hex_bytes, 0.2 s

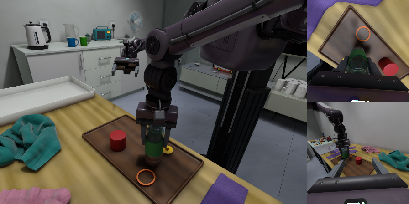R -106 233 704, 3 14 -99, -100 0 -3, 85. L 28 347 409, 0 100 0, -100 0 9, 56. Base. Camera 427, 3 46 89, 100 -7 0

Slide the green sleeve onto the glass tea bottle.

8067F47FA8008008003A37FB7F984F800800800954800800800
